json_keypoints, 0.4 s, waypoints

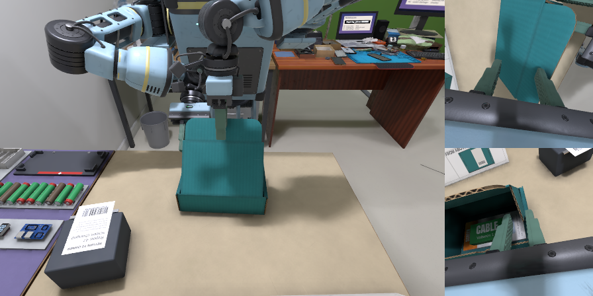R 472 -88 920, 83 -2 -56, -5 -100 -3, 22. L 512 4 1009, 11 1 -99, -99 3 -11, 54. Base. Camera 949 25 1293, -79 -4 -62, -4 100 -1
{"right": {"points": [373.1, -85.6, 987.6, 473.5, -67.4, 921.0, 471.5, -109.0, 919.6]}, "left": {"points": [499.4, 3.1, 1128.6, 475.5, 5.1, 1005.4, 549.1, 3.2, 1013.3]}, "base": [0.0, 0.0, 0.000]}

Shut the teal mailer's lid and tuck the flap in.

{"right": {"points": [350.3, -119.7, 953.9, 444.1, -77.4, 890.3, 452.0, -107.0, 889.6]}, "left": {"points": [498.8, 3.6, 1128.7, 475.0, 5.5, 1005.4, 548.7, 3.6, 1013.4]}, "base": [-0.1, 0.0, 0.000]}
